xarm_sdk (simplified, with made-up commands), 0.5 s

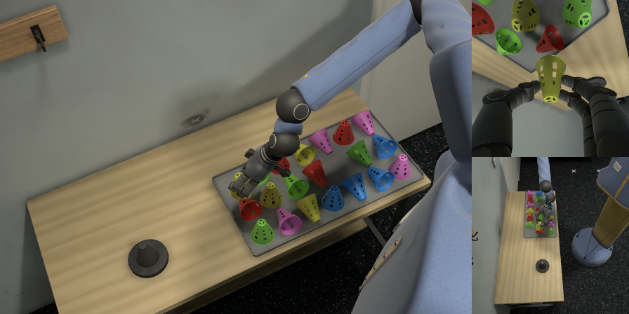R 671 -229 192, 49 13 -86, -25 97 1, 32, tips 0 -29 176, 15 29 178, -15 24 178. Base. Camera 56 487 1570, 39 -45 -80, -82 -57 -8
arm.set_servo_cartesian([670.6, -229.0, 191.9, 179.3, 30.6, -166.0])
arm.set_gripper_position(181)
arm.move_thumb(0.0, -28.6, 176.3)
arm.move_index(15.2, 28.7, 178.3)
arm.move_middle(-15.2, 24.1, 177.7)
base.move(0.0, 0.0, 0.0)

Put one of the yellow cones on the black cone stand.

arm.set_servo_cartesian([730.4, -119.8, 193.2, 179.4, 30.4, -166.6])
arm.set_gripper_position(98)
arm.move_thumb(0.0, -19.1, 173.6)
arm.move_index(15.2, 20.1, 176.1)
arm.move_middle(-15.2, 17.4, 175.8)
